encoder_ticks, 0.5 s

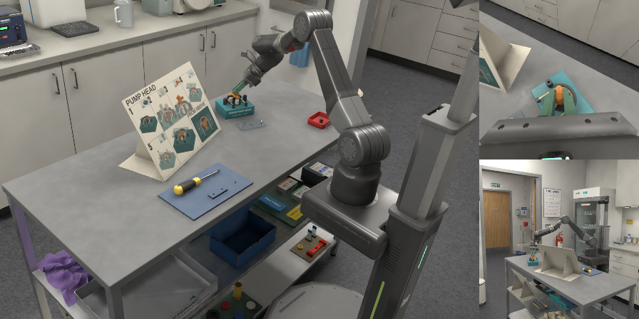R joints 17 59 51 42 56 100, 773 -136 103, 47 44 -77, 69 -73 0, 15. Torso joints 522. Base. Camera -496 1096 901, 59 -60 -54, -68 -73 6
2239,2719,2629,2528,2680,3182,15,522,0,0,2048

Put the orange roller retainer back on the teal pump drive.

2239,2731,2632,2535,2670,3169,0,522,0,0,2048
